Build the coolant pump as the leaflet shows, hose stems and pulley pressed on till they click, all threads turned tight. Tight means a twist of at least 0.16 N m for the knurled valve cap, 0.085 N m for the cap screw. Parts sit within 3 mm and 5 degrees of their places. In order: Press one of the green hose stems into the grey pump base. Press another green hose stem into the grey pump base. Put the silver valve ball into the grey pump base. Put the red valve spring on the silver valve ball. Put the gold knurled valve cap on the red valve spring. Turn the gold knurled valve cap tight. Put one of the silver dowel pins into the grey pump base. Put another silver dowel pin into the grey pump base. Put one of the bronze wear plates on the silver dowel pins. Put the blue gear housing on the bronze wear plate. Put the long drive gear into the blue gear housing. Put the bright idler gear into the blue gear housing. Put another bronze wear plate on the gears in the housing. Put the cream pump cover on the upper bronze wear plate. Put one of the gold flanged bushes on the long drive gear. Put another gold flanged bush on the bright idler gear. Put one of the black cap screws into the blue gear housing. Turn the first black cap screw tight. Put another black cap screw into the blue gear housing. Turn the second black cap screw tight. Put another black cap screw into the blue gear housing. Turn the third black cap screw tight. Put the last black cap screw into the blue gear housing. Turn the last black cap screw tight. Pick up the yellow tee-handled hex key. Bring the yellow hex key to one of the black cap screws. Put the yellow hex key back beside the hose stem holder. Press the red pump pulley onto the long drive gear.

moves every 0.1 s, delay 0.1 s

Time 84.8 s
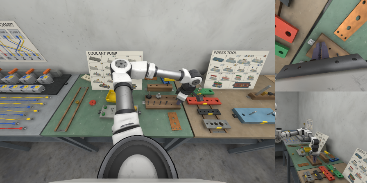C549 R572633339501600500435500424005e481562334 E500549

hold
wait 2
R500485500
R497470502
R485468510500499500500
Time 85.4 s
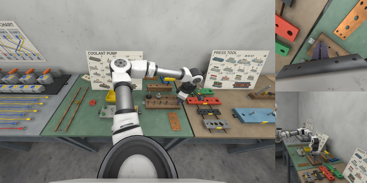C549 R572629339501600500435500424004e481560334 E500549

R470475519500498500500
R454481517500496500500
R442484509500496500500
R436488501500496500500
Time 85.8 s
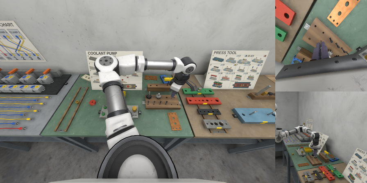C549 R553618345501600500439501421005e463554326 E500549

R435492497499496500500e443501467
R435495494499496501500
R435497492500496501500
R436499489500496501500
